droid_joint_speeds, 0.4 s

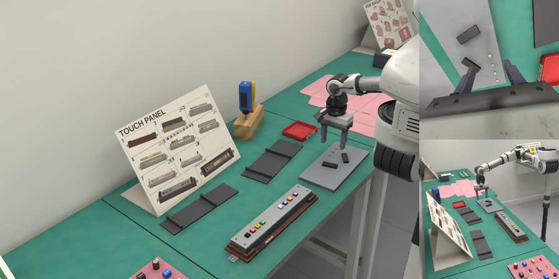R joints 94 97 -104 102 -85 75 -84, 597 -355 65, 0 1 -100, 100 0 0, 64. Torso joints 663. Base. Camera -48 893 919, 61 -60 -52, -73 -69 -6

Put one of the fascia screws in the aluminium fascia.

[-0.08, -0.07, -0.01, -0.53, 0.06, 0.05, -0.45, 0.42, 0.001, 0.000, 0.000, 0.000]
